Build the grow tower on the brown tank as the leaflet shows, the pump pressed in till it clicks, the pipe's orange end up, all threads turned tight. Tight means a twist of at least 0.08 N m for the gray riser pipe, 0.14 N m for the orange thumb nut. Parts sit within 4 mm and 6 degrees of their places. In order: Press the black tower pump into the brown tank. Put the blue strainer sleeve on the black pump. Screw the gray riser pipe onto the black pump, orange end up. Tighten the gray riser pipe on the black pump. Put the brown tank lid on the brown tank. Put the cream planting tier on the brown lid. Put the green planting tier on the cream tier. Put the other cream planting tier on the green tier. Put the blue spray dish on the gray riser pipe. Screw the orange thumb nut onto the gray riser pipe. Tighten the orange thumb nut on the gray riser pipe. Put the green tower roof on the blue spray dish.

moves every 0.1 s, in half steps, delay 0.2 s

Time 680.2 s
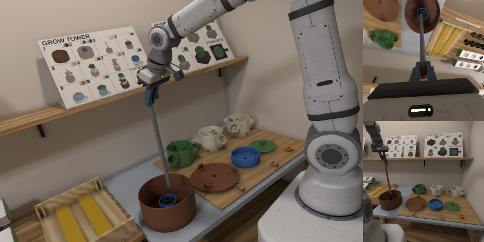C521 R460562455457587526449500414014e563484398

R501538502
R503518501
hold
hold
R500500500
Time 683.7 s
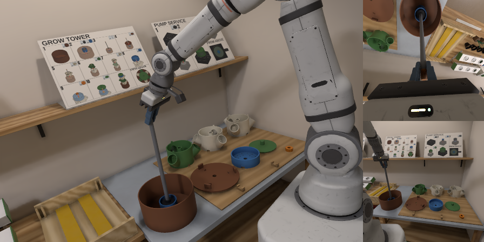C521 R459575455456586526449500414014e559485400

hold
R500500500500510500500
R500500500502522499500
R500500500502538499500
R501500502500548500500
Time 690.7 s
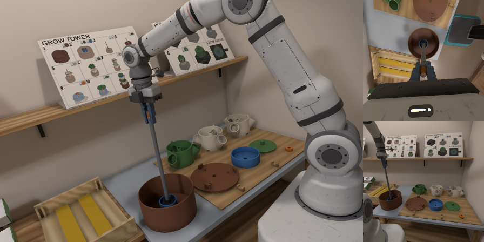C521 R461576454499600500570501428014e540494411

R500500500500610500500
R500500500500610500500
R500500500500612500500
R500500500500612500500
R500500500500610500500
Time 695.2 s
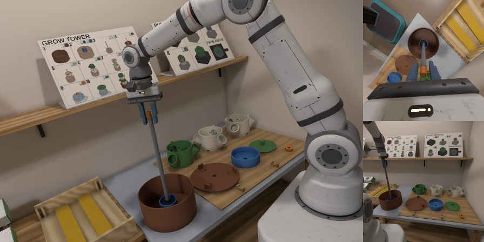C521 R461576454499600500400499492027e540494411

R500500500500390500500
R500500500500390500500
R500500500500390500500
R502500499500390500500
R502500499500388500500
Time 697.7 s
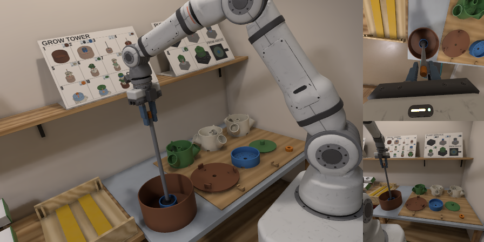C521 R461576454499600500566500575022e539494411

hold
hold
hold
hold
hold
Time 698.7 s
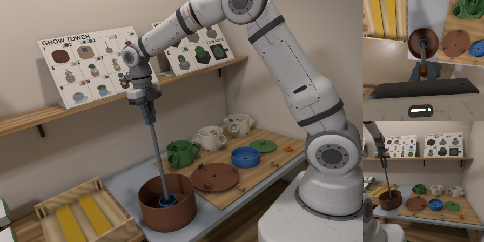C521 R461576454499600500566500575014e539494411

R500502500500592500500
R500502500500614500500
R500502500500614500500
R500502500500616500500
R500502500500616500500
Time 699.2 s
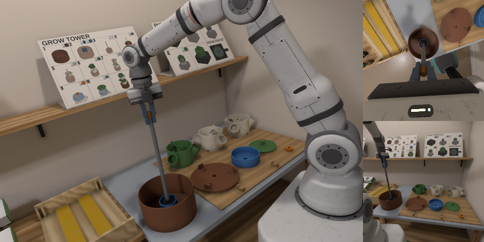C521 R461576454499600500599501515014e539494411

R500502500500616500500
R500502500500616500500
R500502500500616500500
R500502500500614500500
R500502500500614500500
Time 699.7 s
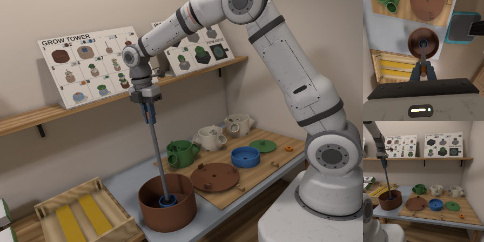C521 R461576454499600500565500424014e539494411

R500502500500616500500
R500502500500616500500
R500502500500616500500
R500502500500614500500
R500502500500614500500
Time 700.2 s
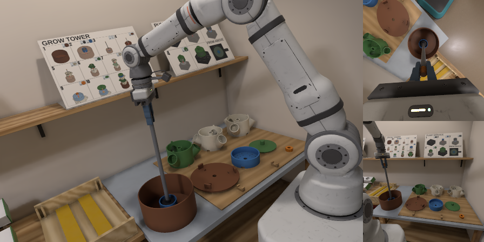C521 R461576454499600500469500405014e540494411

R500502500500614500500
R500502500500616500500
R500502500500616500500
R500502500500614500500
R500502500500614500500
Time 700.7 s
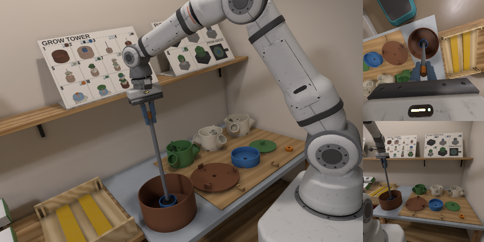C521 R461576454499600500403499476014e540494411

R500502500500614500500
R500502500500616500500
R500502500500616500500
R500502500500614500500
R500502500500610500500
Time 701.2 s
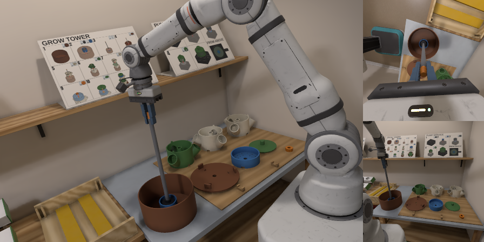C521 R461576454499600500428499570014e539494411

R500502500500594500500
R500502500500572500500
R500502500500548500500
R500502500500532500500
R500502500500522500500
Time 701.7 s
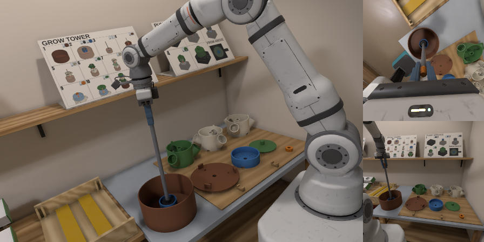C521 R461576454499600500493500600014e539494411

R500502500500516500500
R500502500500510500500
hold
hold
R500502500500502500520
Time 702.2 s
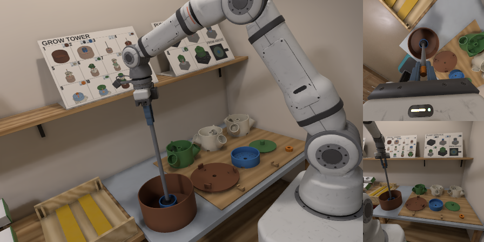C521 R461576454499600500505500600014e539494411

hold
hold
hold
hold
hold
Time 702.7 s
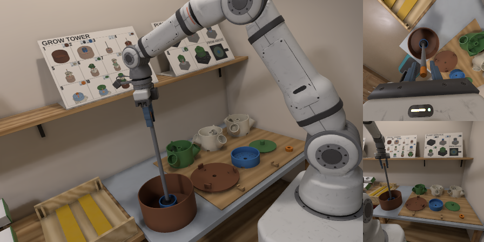C521 R461577454499600500506500600034e539494411

hold
hold
R500496500
R500490500
R500470500
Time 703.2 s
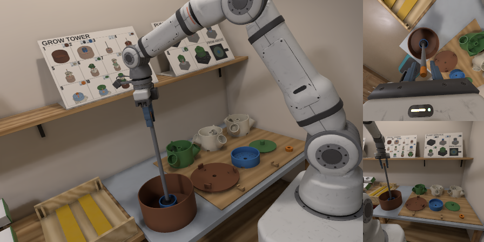C521 R461576454499600500506500600034e539494411

R502448499
R504426500500498500500
R510418505500494500492
R522442513500484500500
R537480522500476500500
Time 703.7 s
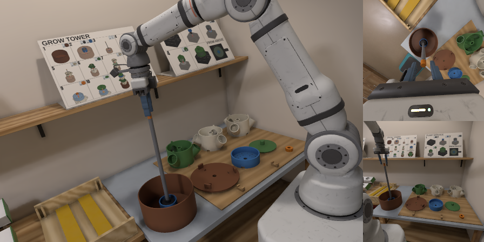C521 R462562455499600500504500600034e542492410

R552528534500466500500
R563564542500458500500
R574590546500452500500
R576596548500450500500
R576598548500450500500
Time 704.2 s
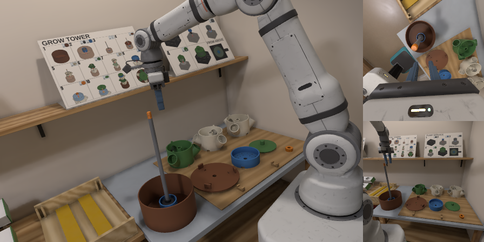C521 R475571463499600500473500596026e549490411

R574600546502450499500
R575600548502448499500
R576598548500448500500
R576598548500450500500
R576600548502450499500
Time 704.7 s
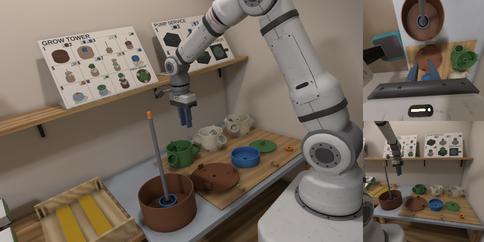C521 R494596476499600500433499575026e551492418

R576598546502448499500
R576598548500448500500
R575598548500450500500
R575600548502450499500
R576598546502450499500
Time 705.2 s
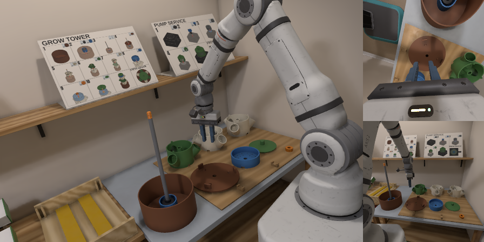C521 R514622488499600500408499539026e551498434

R576598546502450499500
R569596544502454499500
R560594539502458499500
R545582528502470499500
R528566517500480500500
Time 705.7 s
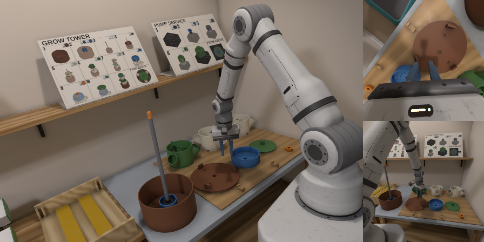C521 R532647500499600501400499498026e553511453

R514544508
R506526504502496499500
R501512502
R499504498
hold
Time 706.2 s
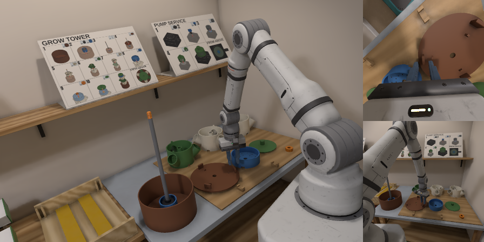C521 R536658503499600501401499488026e553519460

hold
hold
hold
R500502500
R500506500
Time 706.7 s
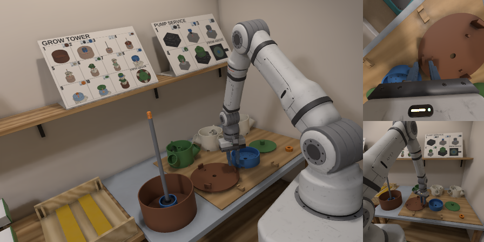C521 R536658502499600501401499488026e552519460

R500518500
R500530500
R500538500
R500536500
R500524500
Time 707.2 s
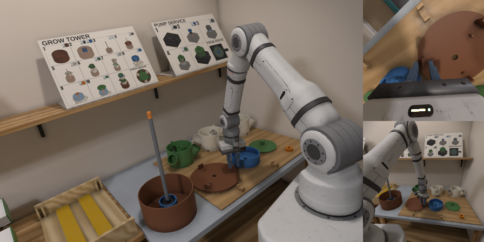C521 R536664503499600501401500488026e551522463

R500512500
hold
hold
R500500500500500500473
hold
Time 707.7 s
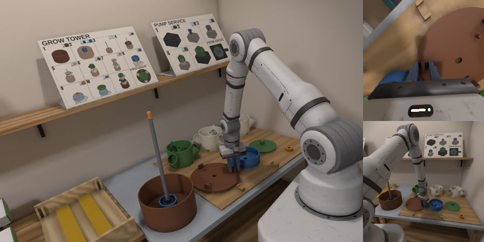C521 R535667503499600501401499488026e551525465

hold
hold
hold
hold
hold
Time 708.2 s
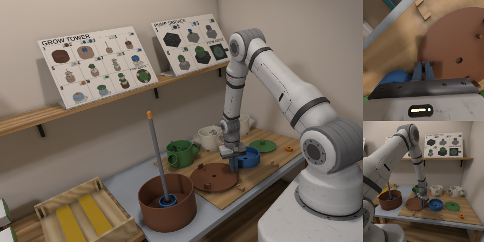C521 R535667503499600501401500488007e551525465

hold
R502494499
R501488497
R499466496
R497440493
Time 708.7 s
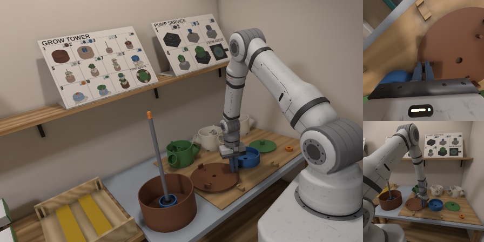C521 R536667502500600501401500488007e551524464

R494408485
R494386474
R491372467
R489368461498500501500
R486366458
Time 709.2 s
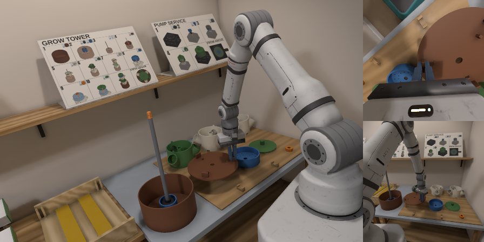C521 R534644498500600502401500488007e555508450

R488366458
R488366458
R488366458
R488366458
R488366458
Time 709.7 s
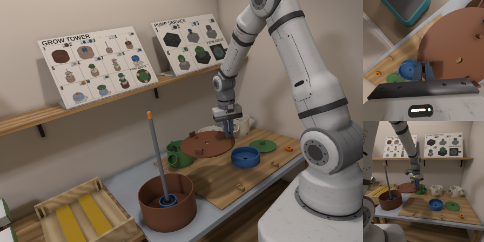C521 R531610487500600501401500488007e563490424

R488366458
R487366460
R487366460
R484366459
R478374459
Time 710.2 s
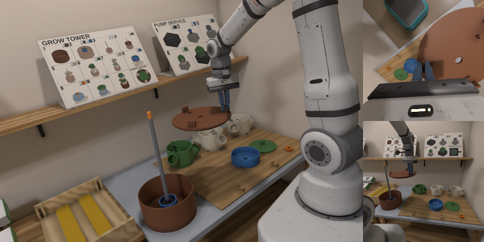C521 R529576476500600501401500488007e573483401

R467388459
R442416462
R415446464
R389474468
R374492469
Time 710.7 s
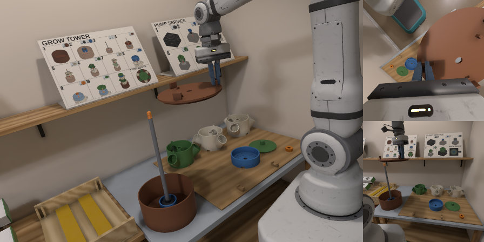C521 R517551465500600501401500488007e576483394

R374506469
R386516471
R412526478
R441532486
R470530495
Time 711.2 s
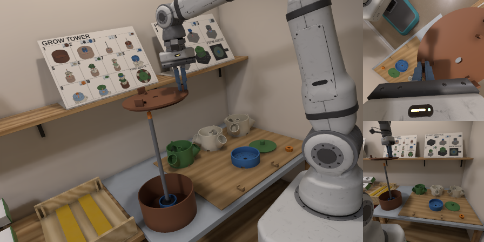C521 R489553458501600500401501488007e562485402

R489522498
R498512501
R500504500
hold
hold
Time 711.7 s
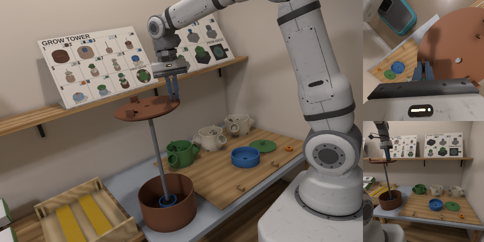C521 R485558457500600500401500488007e559486404

hold
R500500500500500504500
R501504502
R501506502
R501508502
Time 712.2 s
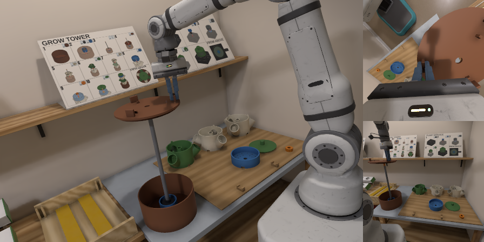C521 R485559457499600500401499488007e560486403

R500510500501498502500
R500510500
R499510498
R500510500
R500510500
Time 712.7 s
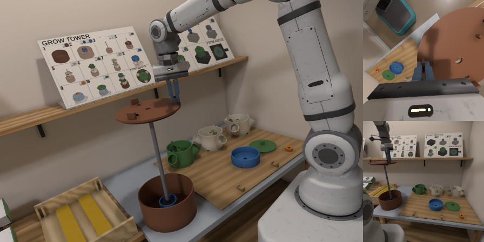C521 R485562457499600500401499487007e559486404

R500508500
hold
hold
R500498500
hold
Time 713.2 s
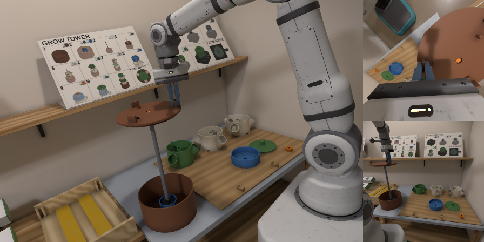C521 R485564457499600500401499487007e559486404

hold
R500508500
R502520499
R500546500
R500572500
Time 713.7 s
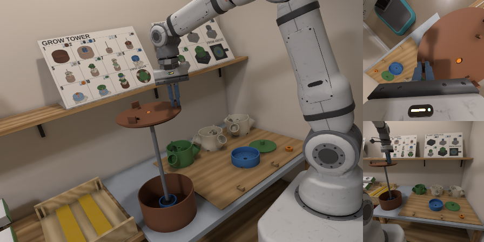C521 R485566457499600500401499487007e559486404

R499590498
R499594498
R500594500
R500596500
R500596500
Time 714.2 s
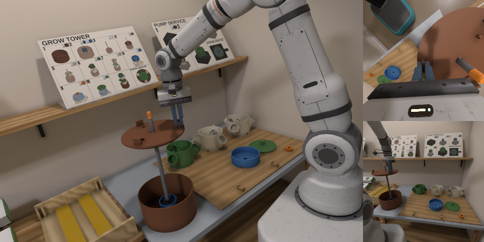C521 R485588457499600500401499487007e553488408

R500596500
R500594500
R500594500
R500594500
R502596499
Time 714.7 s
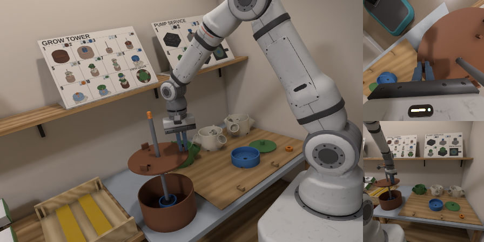C521 R484613458499600500401499487007e542494416

R500594500
R500590500
R499576498
R501560497
R500540500
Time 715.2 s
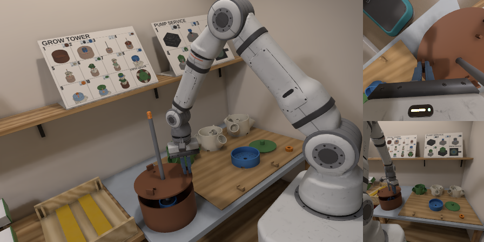C521 R484637458499600500401499488007e530504425

R500526500
R500514500
R500506500
hold
hold
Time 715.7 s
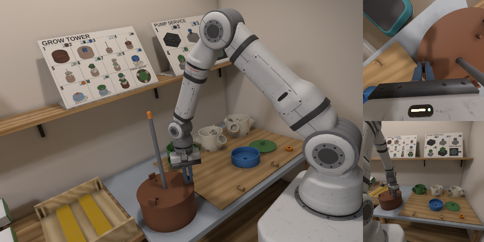C521 R484644458499600501401499487007e526508428

R500502500500502500517
hold
hold
hold
hold
